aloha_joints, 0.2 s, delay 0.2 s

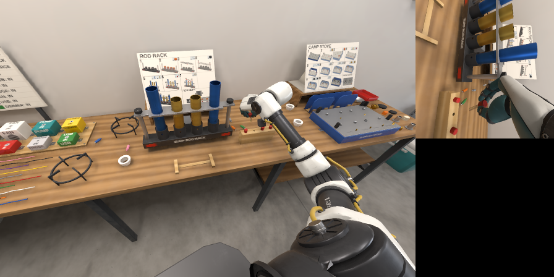R joints 22 53 102 44 -72 -35, 532 -516 213, 26 -50 -82, 85 53 -6, 9, tips 15 33 124, 24 56 125, 6 59 126, -10 43 56, -22 41 51. Torso joints 344. Base. Head -28 42. Camera 84 -45 649, 63 -35 -70, -47 -88 2
[0.383, 0.923, 1.781, 0.765, -1.263, -0.614, 0.10, 0.015, 0.033, 0.124, 0.024, 0.056, 0.125, 0.006, 0.059, 0.126, -0.010, 0.043, 0.056, -0.022, 0.041, 0.051, 0.344, 0.000, 0.000, 0.000, -0.487, 0.733]

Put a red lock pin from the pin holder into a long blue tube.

[0.262, 0.919, 1.936, 0.673, -1.198, -0.800, 0.00, 0.016, 0.044, 0.121, 0.023, 0.052, 0.124, 0.006, 0.052, 0.123, -0.010, 0.043, 0.056, -0.021, 0.041, 0.051, 0.344, 0.000, 0.000, 0.000, -0.486, 0.733]
